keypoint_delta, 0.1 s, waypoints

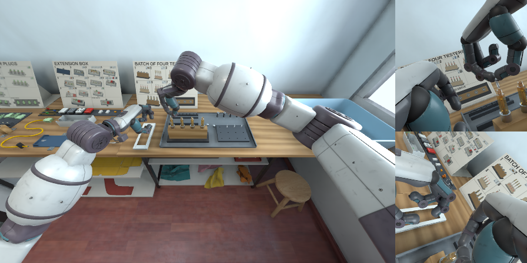R -124 374 491, -1 100 1, -64 -1 77, 0, tips 24 48 134, 28 66 136, 9 55 84. L -218 411 471, 40 80 45, -7 51 -85, 10, tips 24 -36 133, 26 -80 135, 9 -54 92. Base. Head 0 45. Camera 545, 0 71 71, 100 0 0

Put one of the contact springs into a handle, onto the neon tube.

R500506501503500497497500503t501503499i500497498m500500500 L500500500t500499500m499500500 B500500500 E498500
